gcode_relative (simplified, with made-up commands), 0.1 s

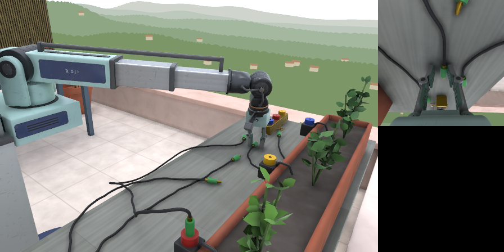R 508 -648 20, 15 3 -99, -17 99 0, 30. Base. Camera -373 -1021 477, 73 56 -39, 61 -79 1

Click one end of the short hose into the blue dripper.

G91 G1 X0.0 Y0.0 Z6.0 A0.0 B-0.4 C0.2 S29.0
